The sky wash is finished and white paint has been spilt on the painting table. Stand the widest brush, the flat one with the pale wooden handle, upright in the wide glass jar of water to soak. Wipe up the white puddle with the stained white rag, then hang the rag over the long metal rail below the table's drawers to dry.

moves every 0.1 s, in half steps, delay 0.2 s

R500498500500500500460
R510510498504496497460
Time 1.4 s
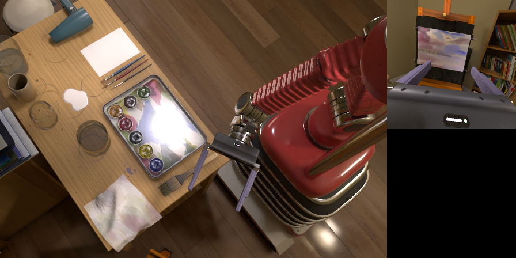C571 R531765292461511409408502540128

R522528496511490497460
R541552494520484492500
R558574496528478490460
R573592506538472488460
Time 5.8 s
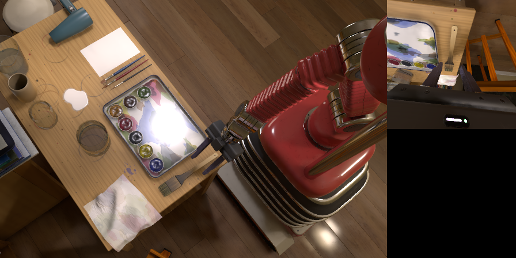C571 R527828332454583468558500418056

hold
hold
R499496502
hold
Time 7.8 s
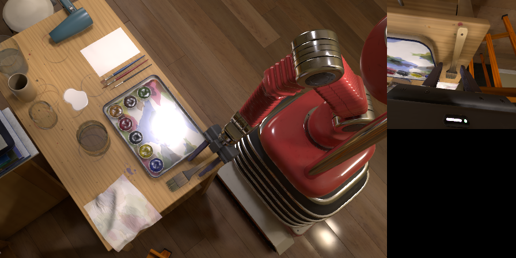C571 R525845334449578463558500418056

R530494515511500483500
R532496516511500483500
R525502513509500487500
R517504506506500492500
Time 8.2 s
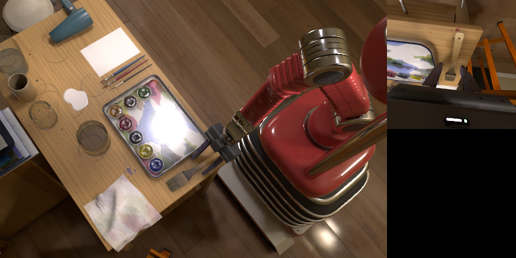C571 R530845337455584468558500418056

R510502503505500496500
hold
hold
hold
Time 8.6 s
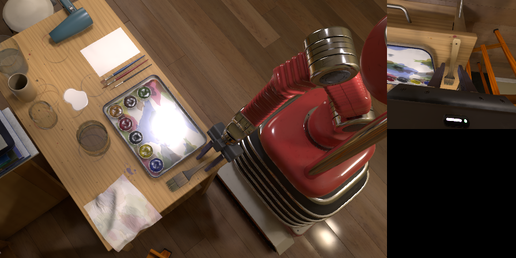C571 R532846338459586471558500418041

R502498501501498498460
hold
R500498500500500500500
R500498500
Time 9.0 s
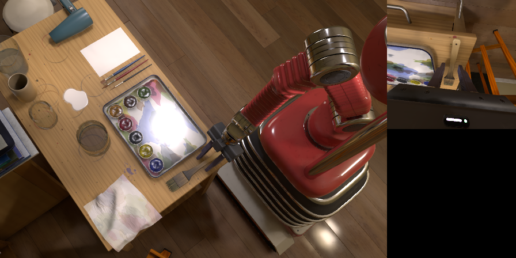C571 R532846338460587471558500419041

hold
hold
hold
hold
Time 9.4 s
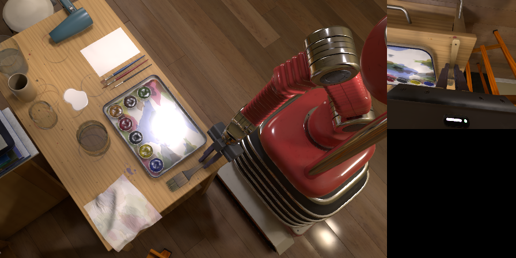C571 R532846338459587471558500419016

hold
hold
R494476495
R489454490
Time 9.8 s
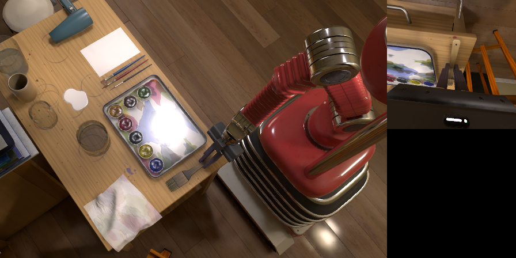C571 R532846338459587471558500419015

R484442487500498500500
R479438489502496501500
R474436489502494501500
R457430492506484510500
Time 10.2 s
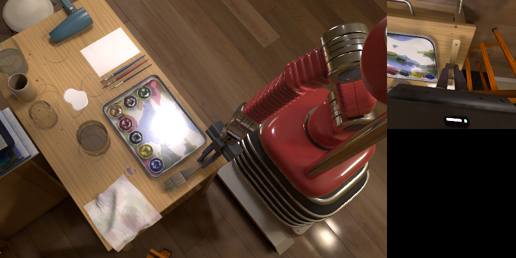C571 R529835336459587471559501419015

R436424494512474520500
R420428498518464527500
R412434500522456531500
R411438504526454533500
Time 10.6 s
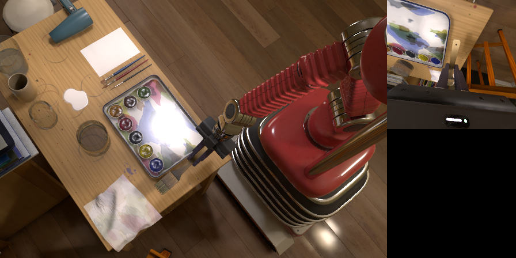C571 R516820334454584471572516432015

R411440506527456534500
R413442507529456535500
R417442509529456535500
R420444511532458534500
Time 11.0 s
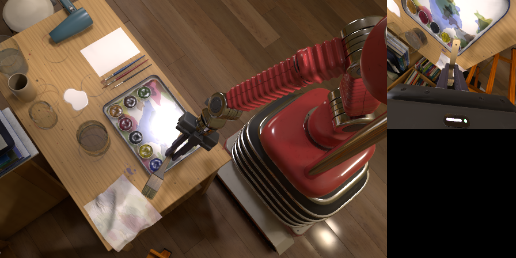C571 R497808335444577470582546466015

R422444512533458532500
R424446513535460533500
R427448516536460534500
R430450518537462533500
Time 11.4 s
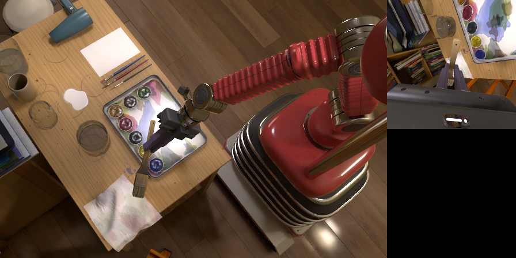C571 R480796338436570469573568506015

R432450519538462531500
R435452516540464532500
R439456518540464532500
R446460517536470527500
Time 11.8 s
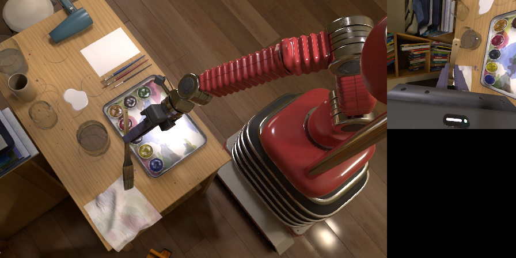C571 R465787342430564469548575546015

R456468516529476522500
R470476510521482515500
R481482506515488510500
R491490504508494506500
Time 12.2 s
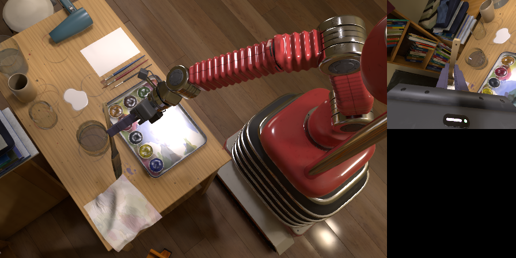C571 R455780345426559469525568569015

R495494502503498504500
hold
R500498500502500501500
hold
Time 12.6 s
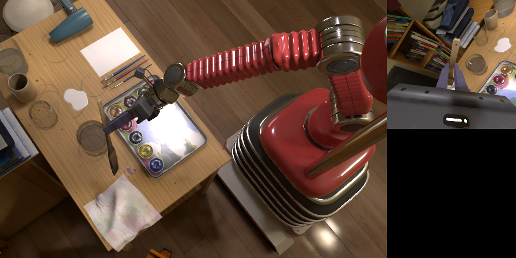C571 R454779346425558469521566572015

hold
R491490504506494505500
R480482508517486511500
R470476514528480516500
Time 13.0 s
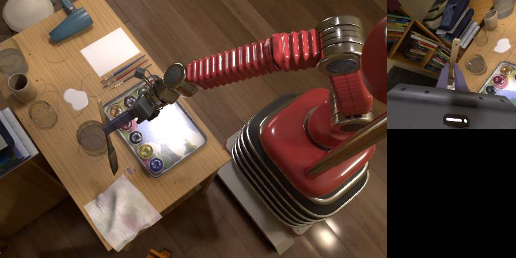C571 R453778346424558469518564574015

R463470519537474524500
R459472524543472526500
R457478523545470525500
R459488524546470524500
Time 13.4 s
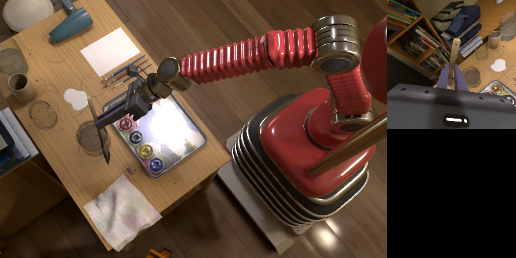C571 R446773350421554469495543590015

R461500523545472523500
R461528518538476517500
R462552512532480512500
R467572503521488504500
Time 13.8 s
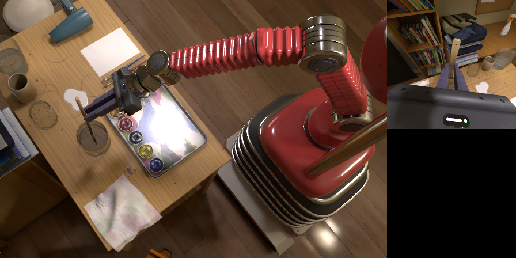C571 R437775355420552470471510595015

R473584495510496498500
R476590490505500494500
R478584491504502493500
R479568492503502495500
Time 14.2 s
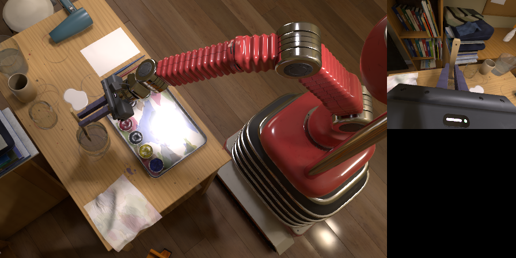C571 R430793355422555471465500594015

R479550492502500496500
R486532493
R493520496499500497500
R496510498
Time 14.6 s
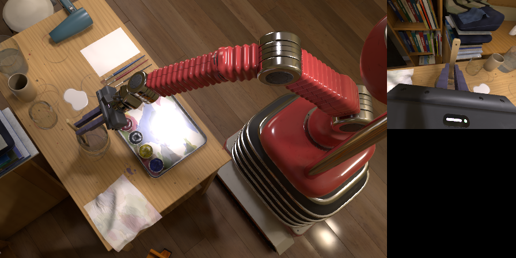C571 R426805353424558472465500594015

R498506499
hold
hold
hold
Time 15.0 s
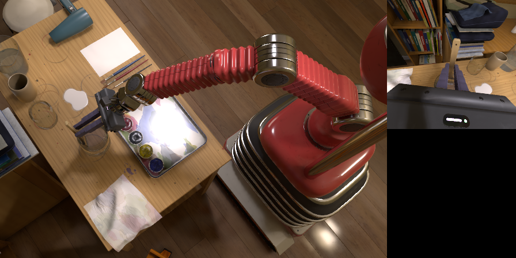C571 R425807353424559472466500594015

R500498500500500500530
hold
hold
R500496500
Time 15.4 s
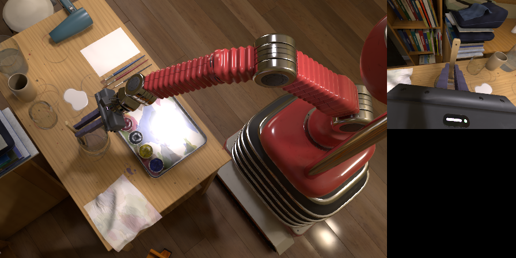C571 R425807353424559472466500594015

hold
hold
hold
hold
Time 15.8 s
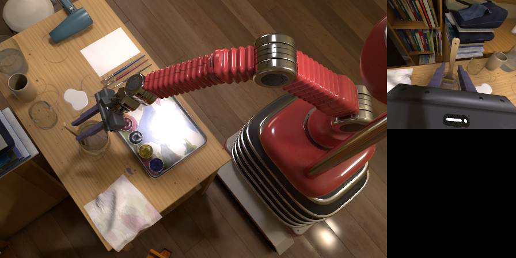C571 R425807353424559472466500594045

hold
hold
R520486506
R540472514
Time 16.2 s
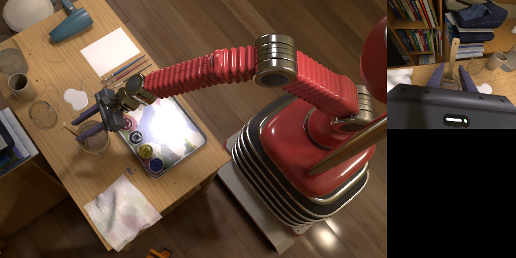C571 R425807353424559472466501594045

R562458518
R580454511500496500500
R576468465502488501500
R562490413500480500500
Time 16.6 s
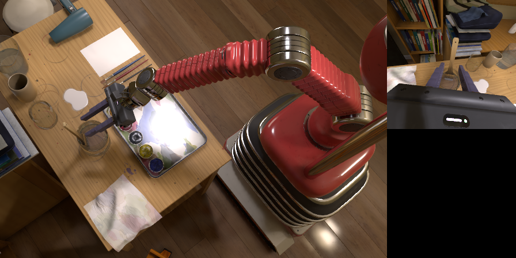C571 R438799356424558471465500594045

R551512382500476500500
R543522376499476502500
R544532374499476502500
R548534379497476501500
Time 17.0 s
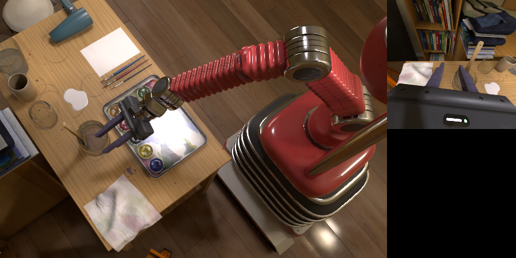C571 R450801334429557460451500587045

R555538384498476499500
R559542389500478500500
R561546394500478500500
R561548403500480500500
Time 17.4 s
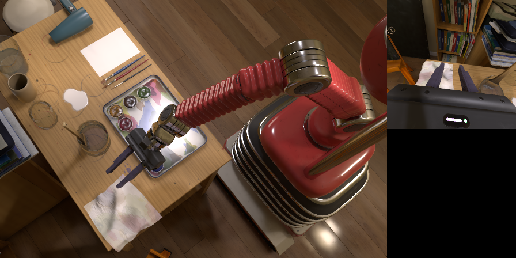C571 R461809308436557448437500577045

R555542418500484500500
R548536437500486500500
R534526459498490499500
R522516475498494499500
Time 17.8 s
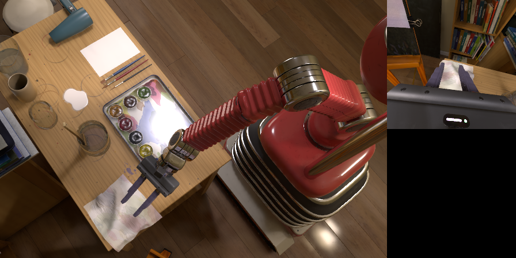C571 R473819290443557441427499569045

R512506486500496500500
R506504492
hold
hold
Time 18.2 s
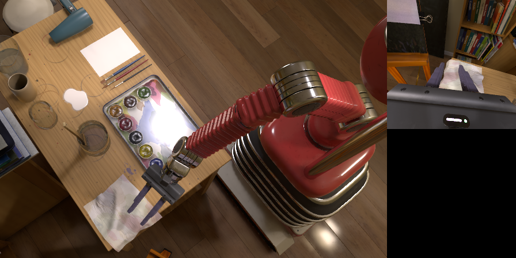C571 R476822286445557439425500567045

hold
R494518490499500497500
R488540480
R483562471497498496500
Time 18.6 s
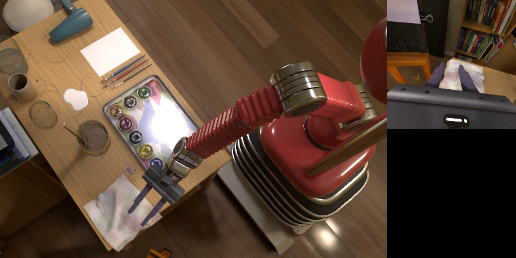C571 R475823285446557439425500566045

R480572469496498495500
R483568476
R490552484498500499500
R496534491
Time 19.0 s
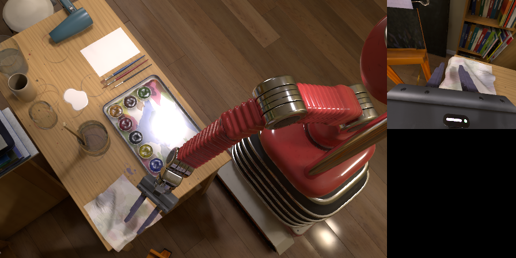C571 R472838280448558437425504566045

R499522497
R500510500
R500506500
R500502500
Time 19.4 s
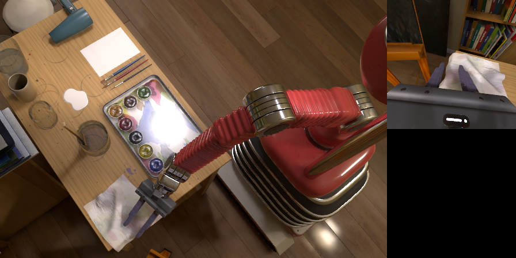C571 R471844278448557437425504566045

hold
hold
R495502509
R487502516
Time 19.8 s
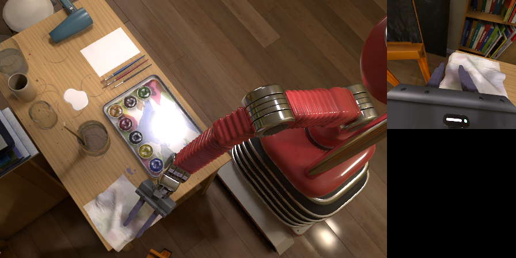C571 R471844278448557437425504566045

R485502521
R485502521502500501500
R488502519504500502500
R491502513505500503500
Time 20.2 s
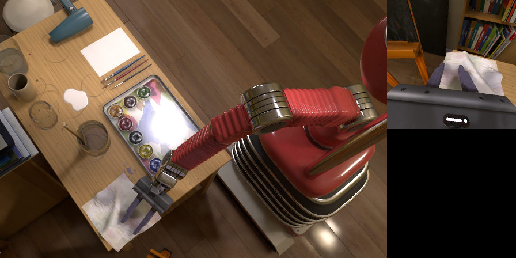C571 R468844282448557437424503565045

R494502508
R497502505502502501500
R498502504
hold
